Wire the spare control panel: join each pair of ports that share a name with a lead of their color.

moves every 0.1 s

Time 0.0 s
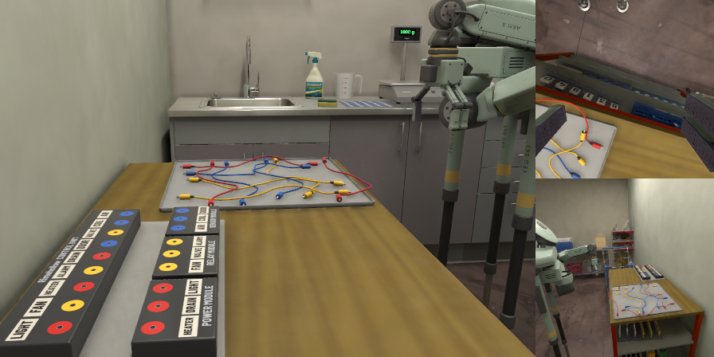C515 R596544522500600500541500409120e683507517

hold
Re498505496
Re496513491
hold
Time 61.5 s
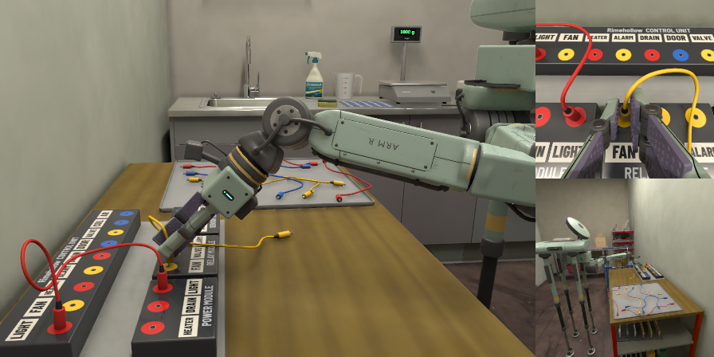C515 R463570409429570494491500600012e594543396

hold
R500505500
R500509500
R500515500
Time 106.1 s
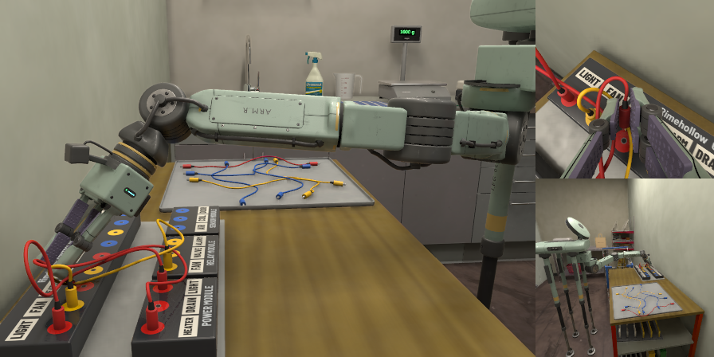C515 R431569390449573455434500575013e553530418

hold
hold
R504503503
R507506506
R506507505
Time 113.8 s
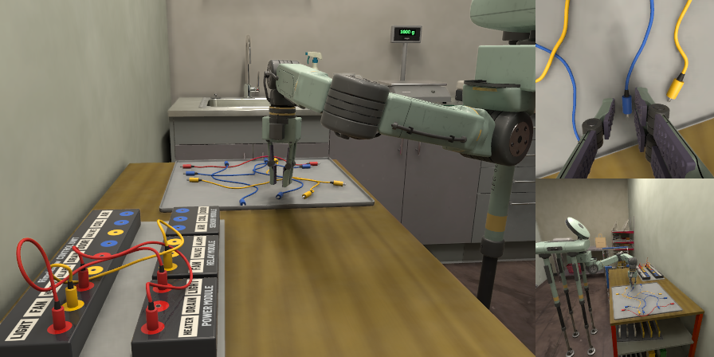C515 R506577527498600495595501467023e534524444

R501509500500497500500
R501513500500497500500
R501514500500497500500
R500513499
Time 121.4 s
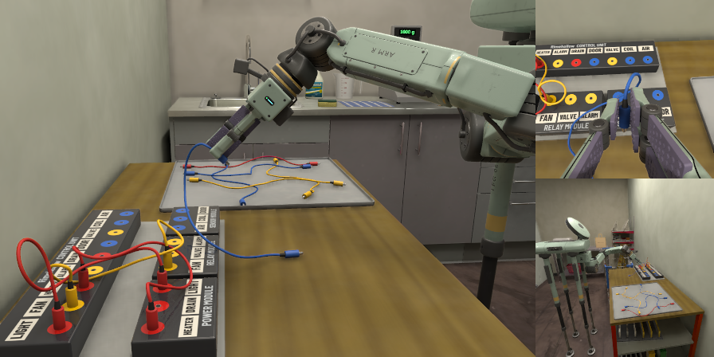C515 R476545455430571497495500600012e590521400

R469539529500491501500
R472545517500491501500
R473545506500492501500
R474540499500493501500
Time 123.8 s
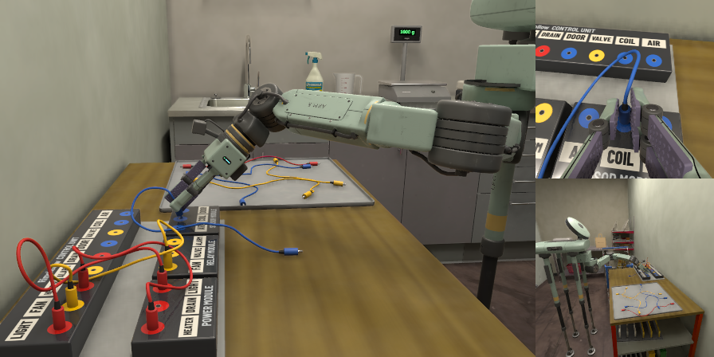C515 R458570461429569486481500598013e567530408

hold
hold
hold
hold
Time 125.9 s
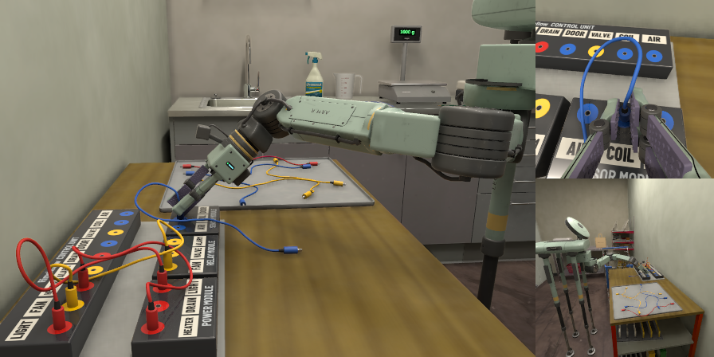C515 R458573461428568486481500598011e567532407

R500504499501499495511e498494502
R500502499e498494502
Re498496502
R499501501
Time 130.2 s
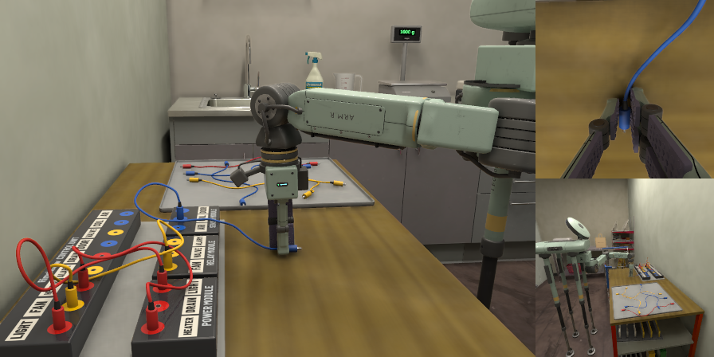C515 R505584445504600500494500600013e582529401

R492468501500502504500
R488455502499503506500
R480447503499504508500e494480507
R472445503500504511500e491482508
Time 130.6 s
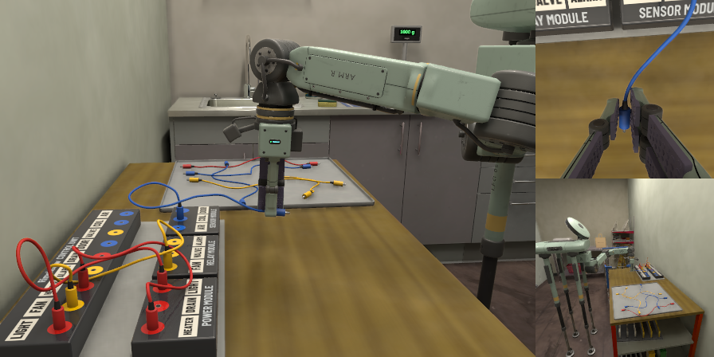C515 R499565446494600500499500600013e581521403

R462450504500505514500e488486509
R453455505500506518500
R447466507500507520500
R442472507501507521500
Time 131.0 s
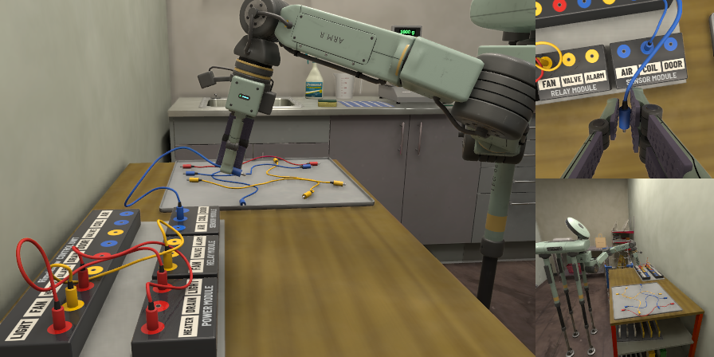C515 R479547448469595502508500600013e575517407

R437477507502507523500
R435482507502506523500
R438488507503506522500
R440494507503506522500
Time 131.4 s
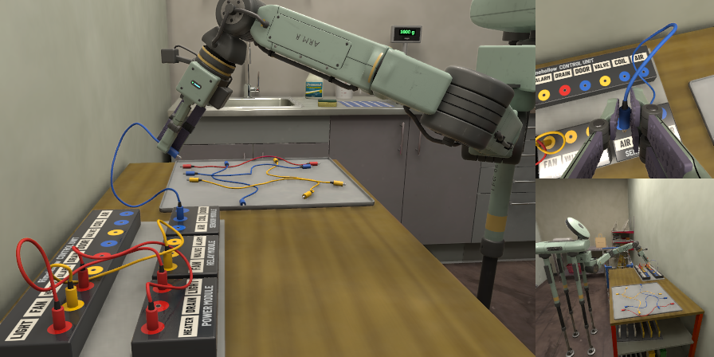C515 R452540451443581510517500599013e566521410

R450509505503505518500
R461525504502504514500
R476542503501502509500
R486551503501501505500
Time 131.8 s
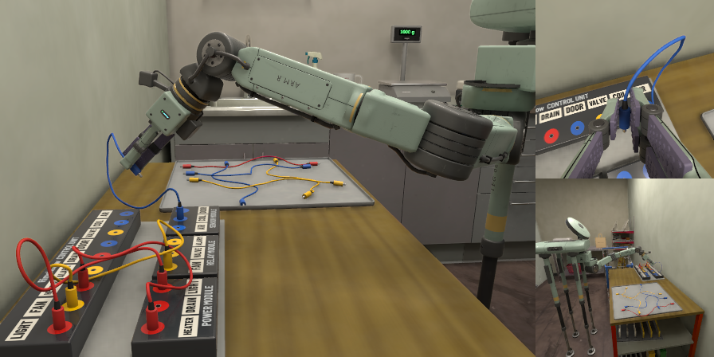C515 R438551453431570515522500598013e561532411

R490553503
R488545502
R480531504
R473517506
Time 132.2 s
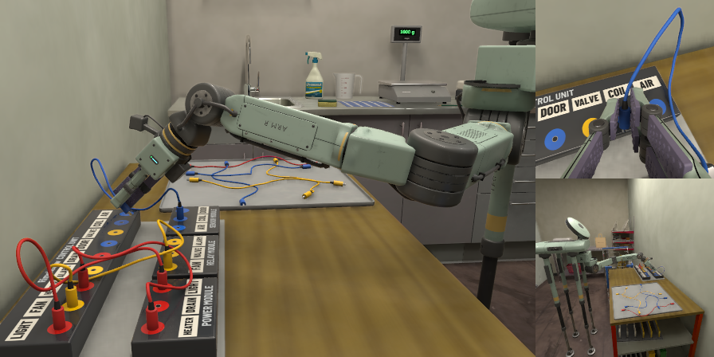C515 R431568455430570516522500598013e558542412

R475507506
R481502504
R490500502
hold
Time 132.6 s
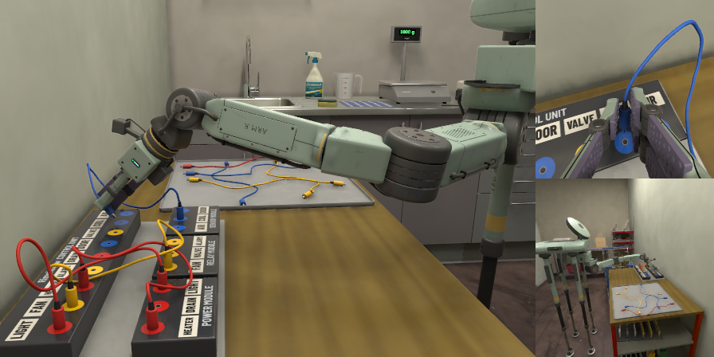C515 R424569456430570516522500598013e552542418

hold
hold
hold
hold
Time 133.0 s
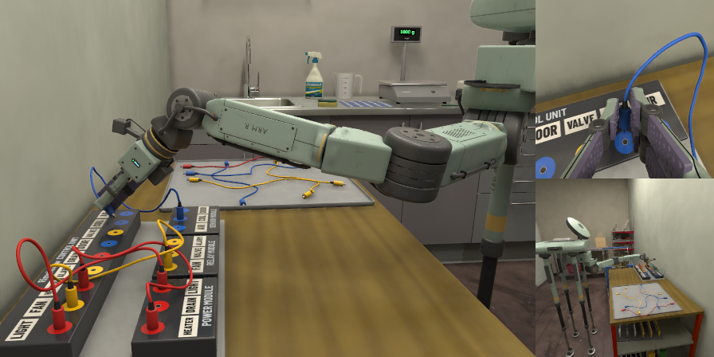C515 R424569456430570516522500598013e552542418

R504502500
R508505500
R507507499
R504507499
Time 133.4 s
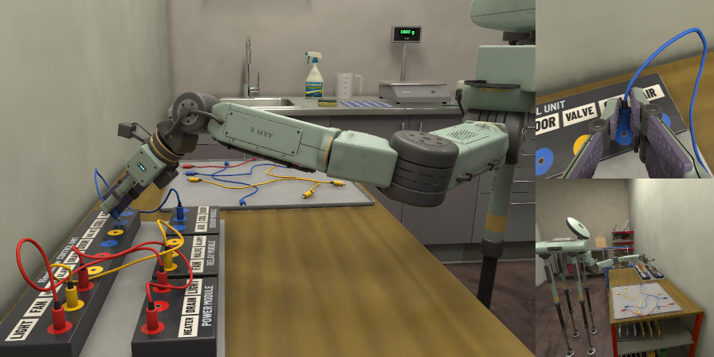C515 R427571456430569516522500598013e554543416

R502505500
R502503500
R503501499
R504500499
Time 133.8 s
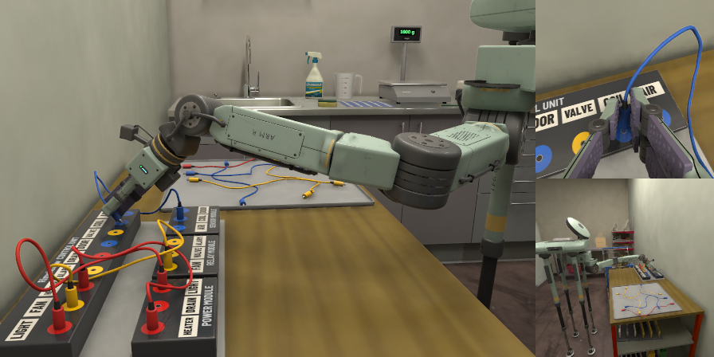C515 R428571456430569516522500598013e554544415

R506498498
R509498497
R510498497
R509499498
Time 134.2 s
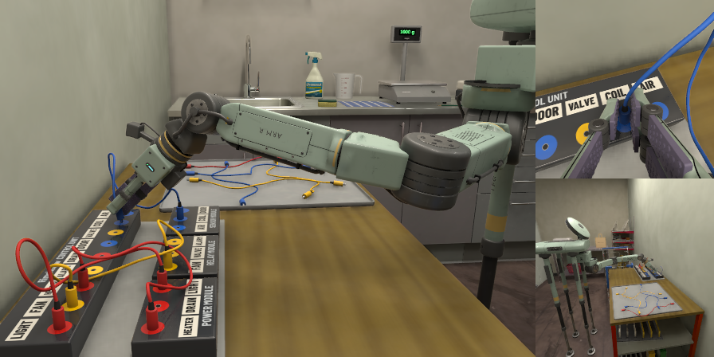C515 R431570455429569516522500598013e557543413

R506500498
R503501499
hold
hold
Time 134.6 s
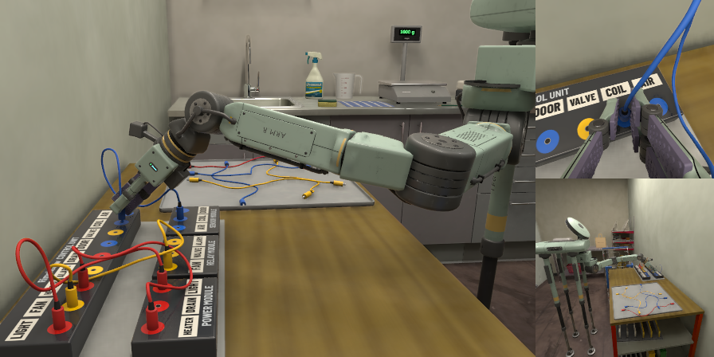C515 R432570455430569516522500598013e558543412

hold
R500501500500500499494
hold
hold
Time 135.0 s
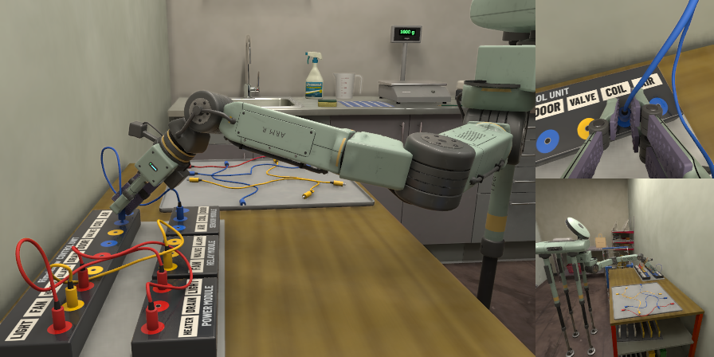C515 R432570455430569516522500598012e558543412

hold
hold
hold
R499501500499500499500
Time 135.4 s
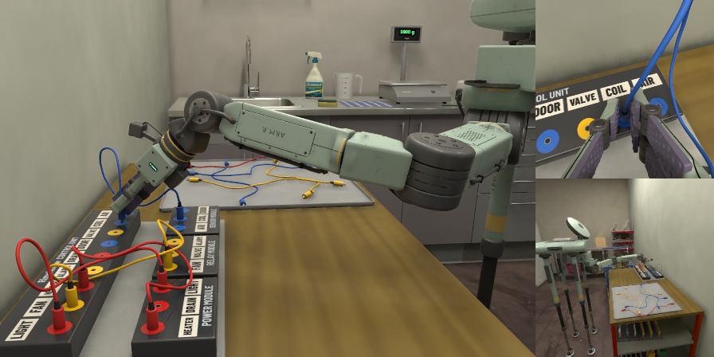C515 R432570455430570516522500598012e558543412

R497502500499500497500
R497504500499500496500
R497510500
R498518499
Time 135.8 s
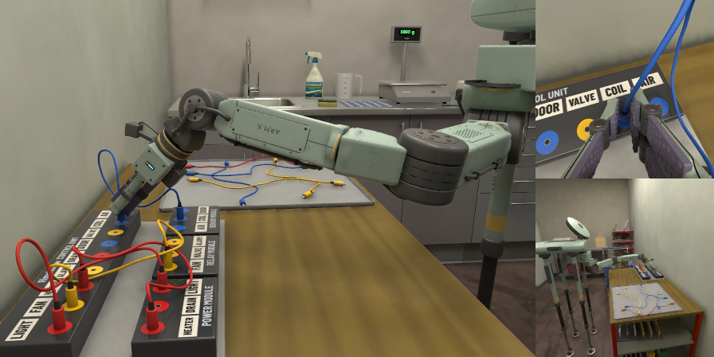C515 R431571455432572515522500598012e556542414

R499527499
R498531499
R498528499
R499527499
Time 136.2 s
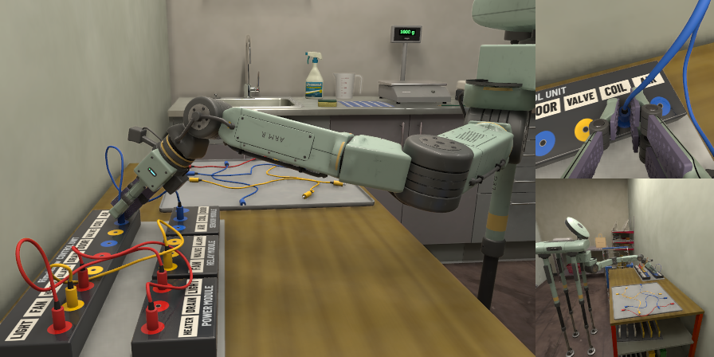C515 R431572455430569516522500598012e557545413

hold
hold
hold
hold
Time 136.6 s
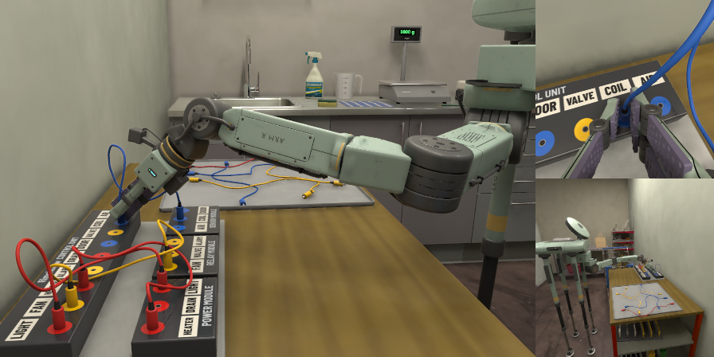C515 R431573455430569516522500598012e557545413

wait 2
R499513499
R499503499499500495510
R499501499
hold
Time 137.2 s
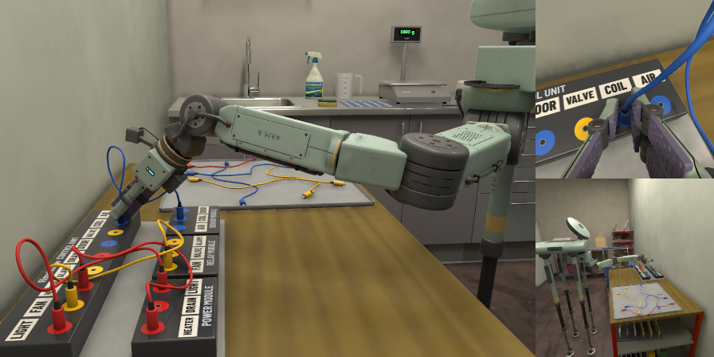C515 R431573455432572515522500598016e556543414

hold
R500500501
R504495500
R509487499
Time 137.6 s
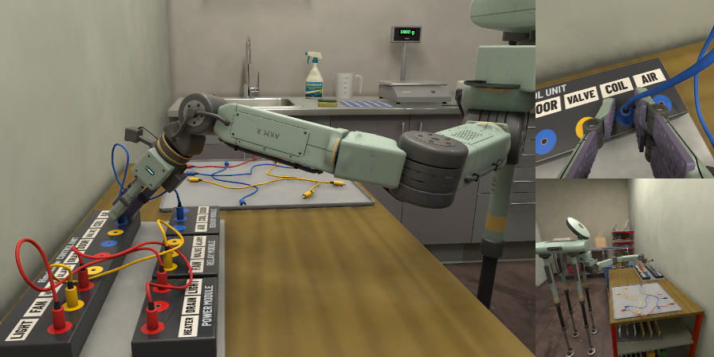C515 R432572455433572515522500598022e556543414

R518473496
R526463495
R535457497500500499500
R542458502500500497500
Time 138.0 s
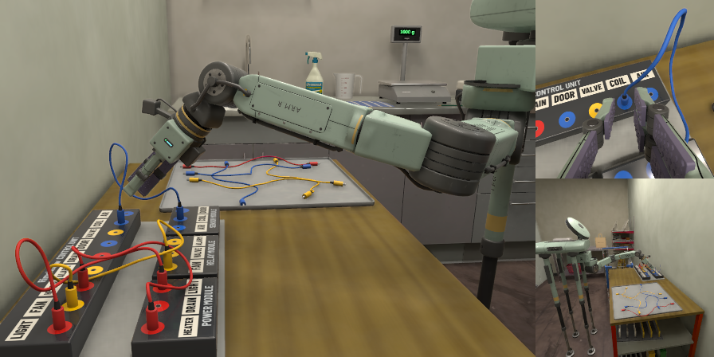C515 R442558453433572515522500598022e564536409

R548466513499501495500
R553478524498502492500
R553491532498503490500
R553498537498503489500e508485499
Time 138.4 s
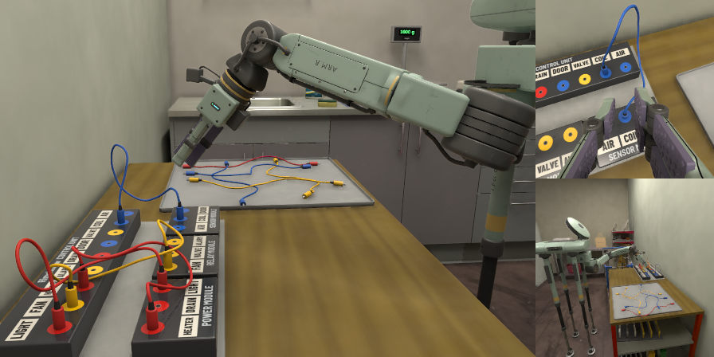C515 R464548461440579514524501597022e572526405

R553501539498502489500
R553501540498502488500
R552502540498503488500
R551502541497503489500
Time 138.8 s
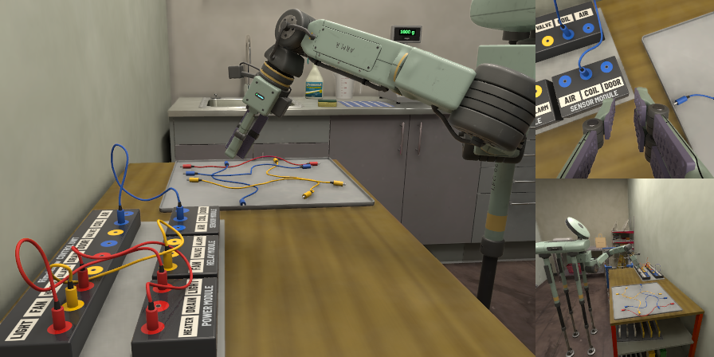C515 R486548477453587513527500596022e574519406

R549504543497503489500
R547504546497503488500
R545506549497502488500
R542508550497502489500e465495524
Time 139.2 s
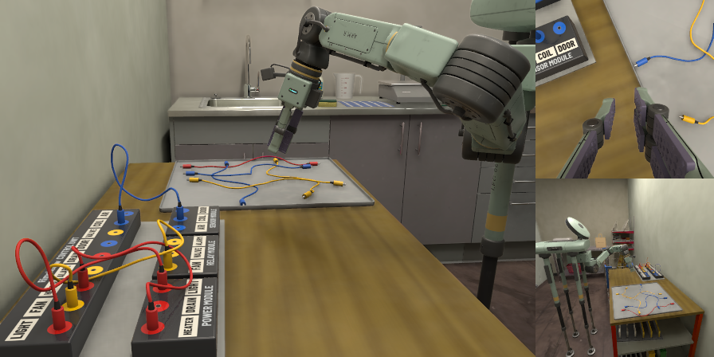C515 R506550496468594509530501595022e569510413

R539509552497503489500e459500529
R536510554497503489500e460492536
R534510555497502489500e457496542
R533511556497502489500e455502547
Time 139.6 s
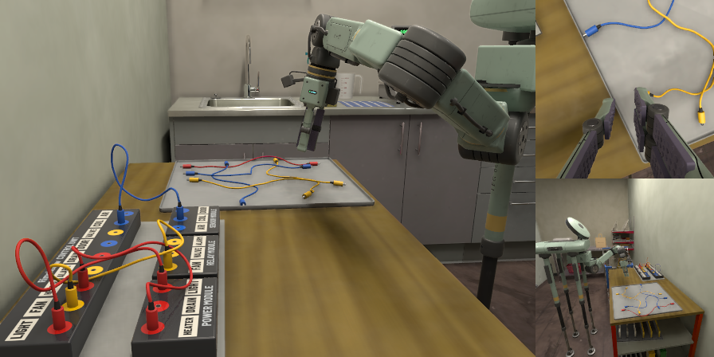C515 R522554518482598505533501594022e552508427

R531513556497503489500e460499552
R531513556497503490500e467494555
R530518554497502491500e465509556
R527526548497502491500e467521553
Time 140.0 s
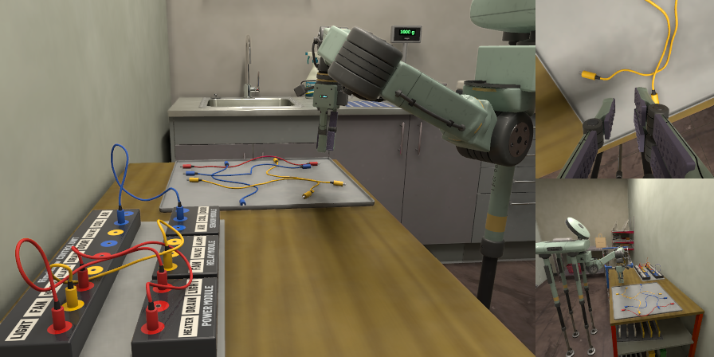C515 R535560541497600500537501593022e536509451

R520536537498501493500e475523541
R513540524499501496500
R507533512
R503523504501500499500
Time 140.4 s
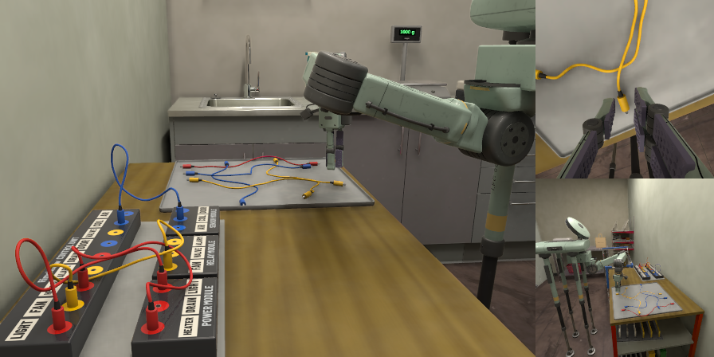C515 R542575552504600497538501592022e528516464

R500511500
hold
hold
R500500499500497500500
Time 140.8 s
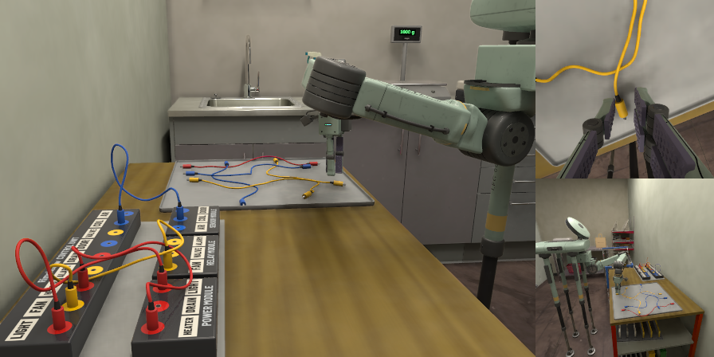C515 R542577552504600498538500592022e528518464

R500500498500493500500
R500499496500487500500
R500498494500482500500
R500498495500485500500
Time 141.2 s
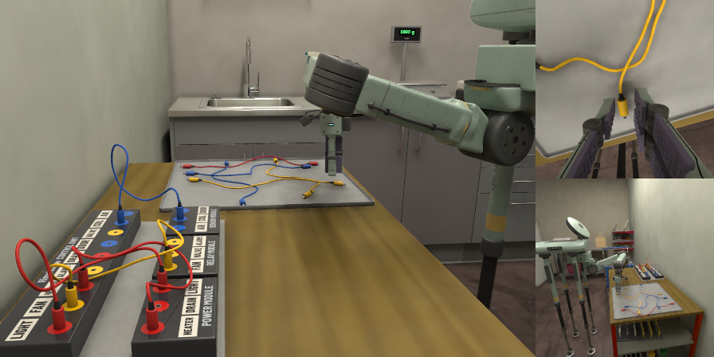C515 R542577551505600499522500598022e529516462

R499499497500489500500
hold
R500500499500498500500
hold
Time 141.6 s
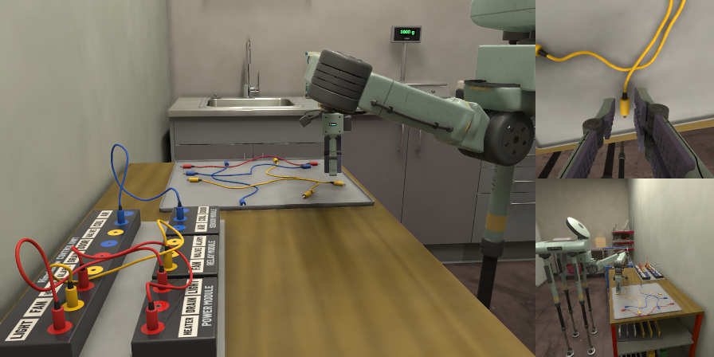C515 R542577550505600499512500599022e530515461

R500500500
R500501501
R501504500500500503500
R501508500501500505500
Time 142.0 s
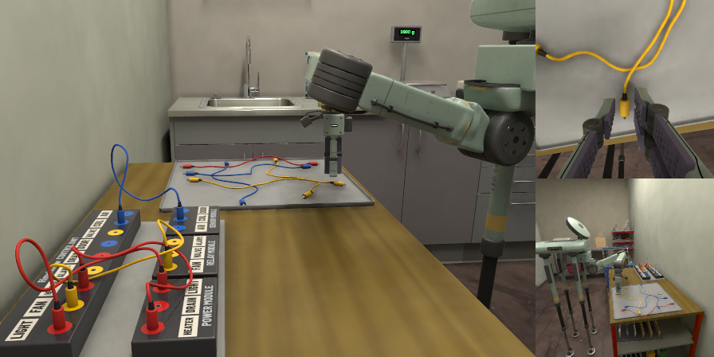C515 R542578550502600499512500599022e530515461

R502512500501500505500
R501514500501500505500
R501513500
R500510500
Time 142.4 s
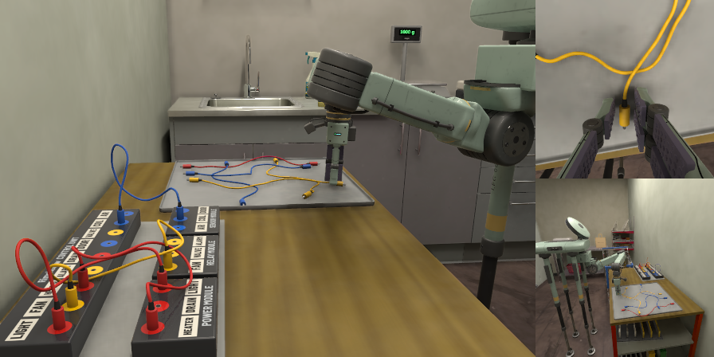C515 R542583550496600500512500599022e530515461

R500506500
hold
hold
R500500500500500500490
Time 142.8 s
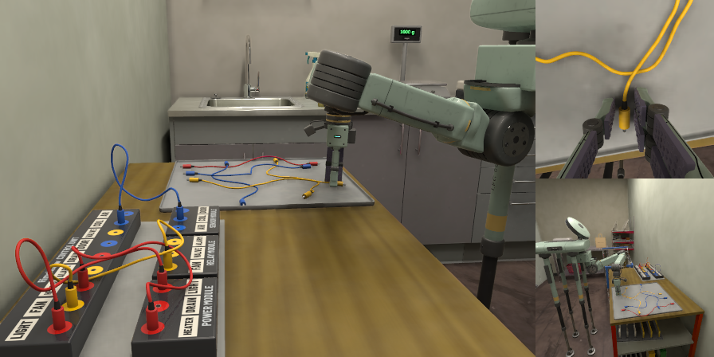C515 R542584550497600501512500599022e530515461

hold
hold
hold
R500499500500500500497
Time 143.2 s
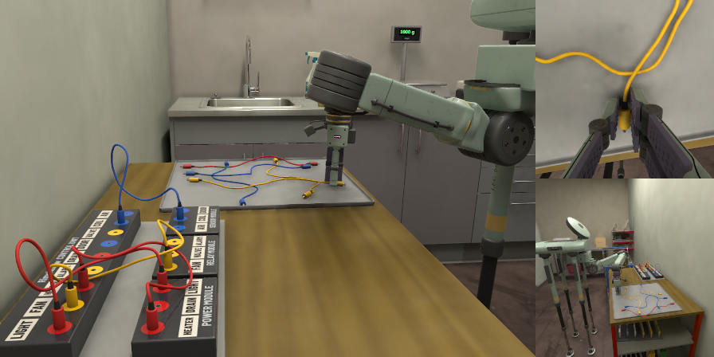C515 R542584550497600500512500599013e530515461

hold
hold
R500500500500500500496
R500500500500500500509
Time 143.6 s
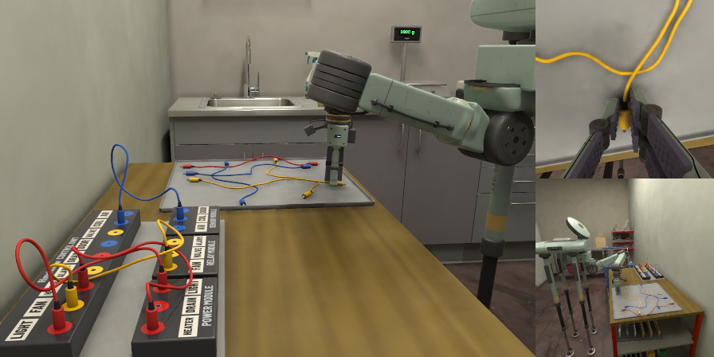C515 R542584550497600501512500599012e530515461

R500499500
R498493499
R496484499500500501500
R492469499500500502500e505489497
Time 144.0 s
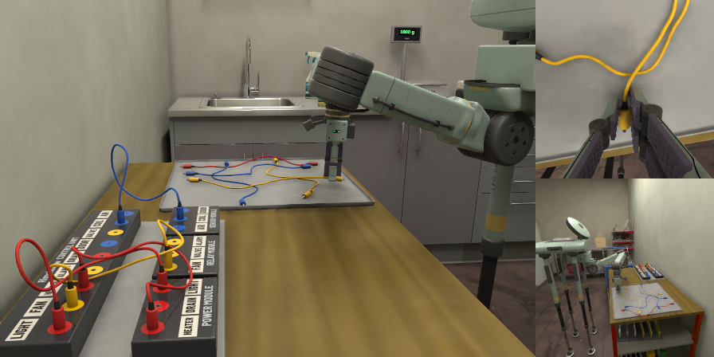C515 R541579550496600501512500599012e530514460

R488455499500501503500e503495497
R483445498500503505500e502496498
R480441498501505508500e506487498
R479438498501507511500e511477497
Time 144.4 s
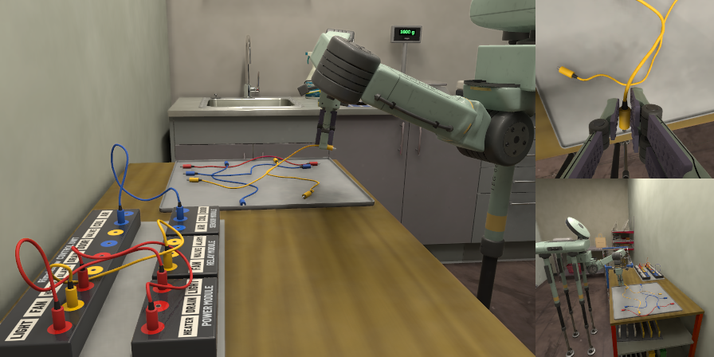C515 R534556549487599503517499599012e532510459

R478437498502508513500e513475496
R477439498502508513500e512478496
R476439498503509513500
R477438497503509514500
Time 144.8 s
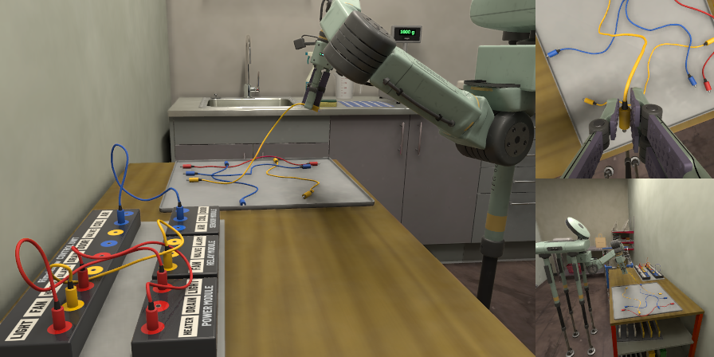C515 R524530548470595509529500596012e537501457

R477437495504509514500
R478438490504508513500
R480441481505507513500e512493484
R485450467504506511500e512501474
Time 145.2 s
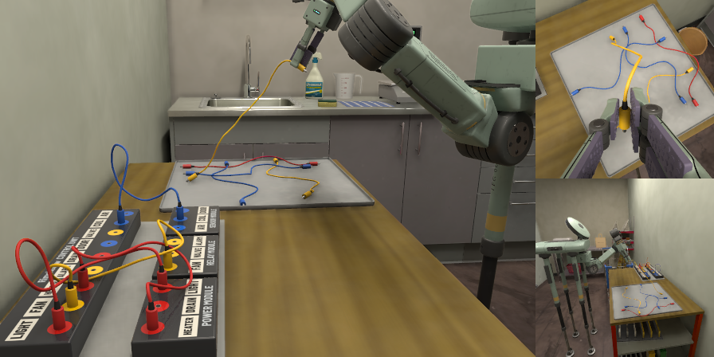C515 R516505543455587520540500592012e543495453

R489459453504504509500e517506463
R496472443503502507500e523508455
R502484438501500505500
R505493437500499502500
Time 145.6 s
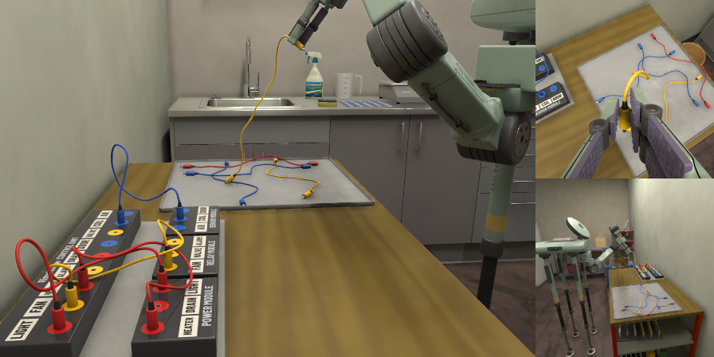C515 R515495518448582524542500591012e551499435

R506497434500498501500e537514452
R506498435500498501500e546509454
R508497435500497501500e552508457
R507498437e550511463
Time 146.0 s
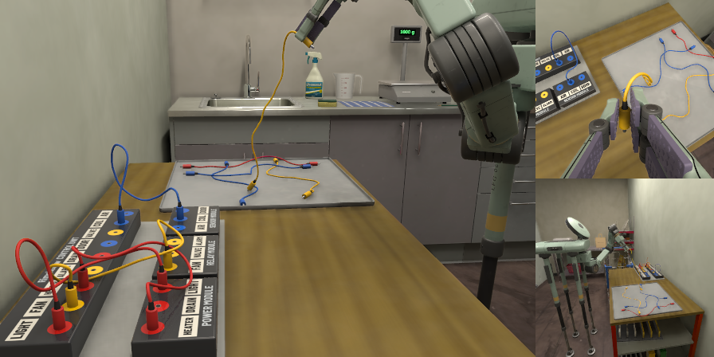C515 R518493491446581523539500592012e568505416

R507498435500498501500e554512467
R507497435501498501500e556510473
R507497436500498501500e555508479
R507497437500498501500e549510484
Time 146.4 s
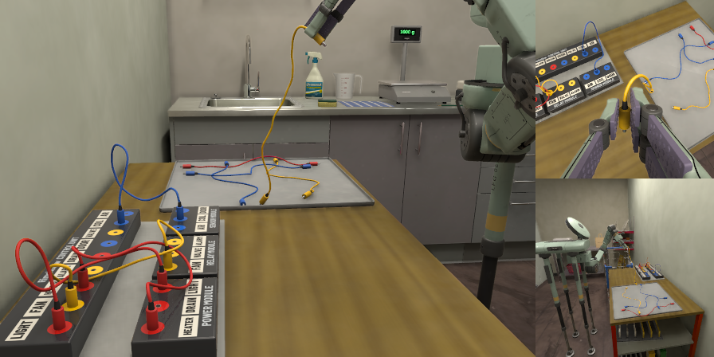C515 R520492463444580523537500593012e591509403

R507498435500497501500e548508489
R507499436500497501500e540511491
R507500435500497502500e540508494
R507507435e534512495
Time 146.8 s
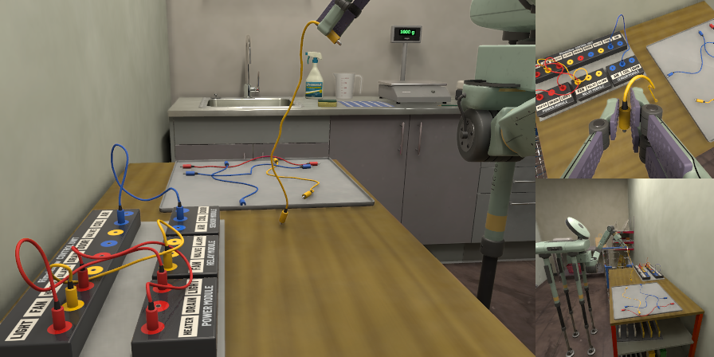C515 R523492436441578521534500594012e609513399

R507513438500498501500e527518495
R506521439500497501500e529519496
R504527442500496502500e526521496
R501533445500496502500e518528495
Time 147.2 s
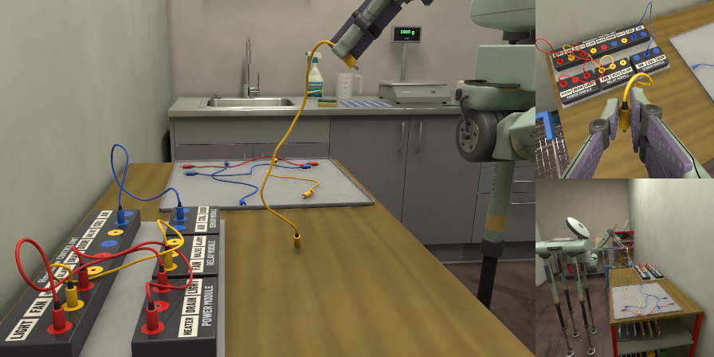C515 R525502411439577520530500595012e621521397

R495537453500497502500e509530495
R483540466500497501500
R472540482500496502500
R460538502500496502500
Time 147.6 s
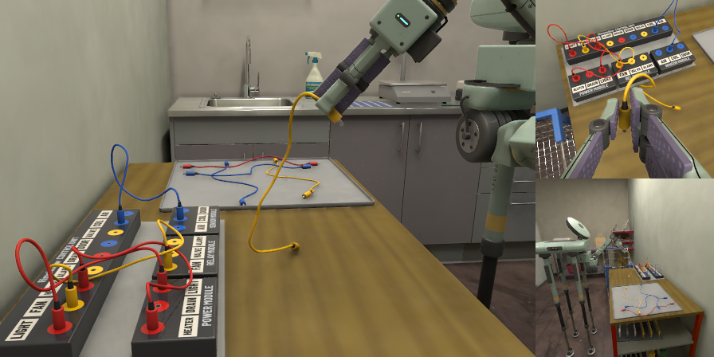C515 R517518398436575517526500597012e622533395

R453535516500496502500
R448534525500496501500
R447532528500496502500
R448531528500497502500
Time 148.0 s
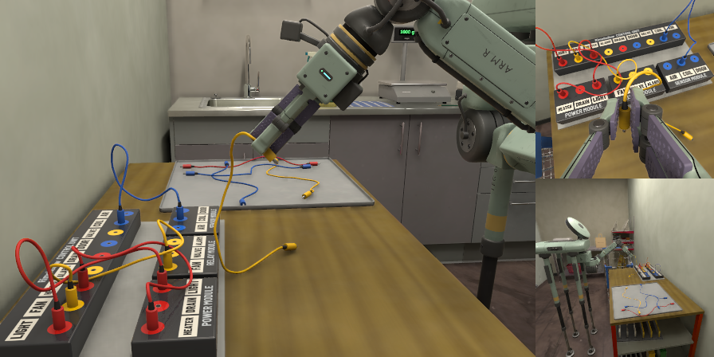C515 R495533408434574514521500598012e612539394

R450532528501497502500
R453536525501497502500
R457540522500497502500
R462544517500496502500
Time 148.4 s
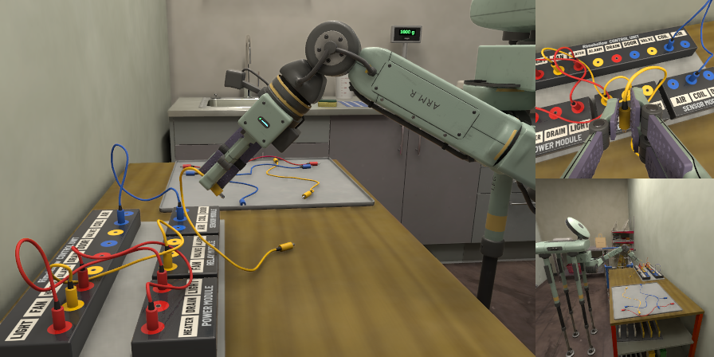C515 R477549417432572511517500599012e599544395

R468546513500496503500
R472544509500497503500
R473538506500497502500
R471526505
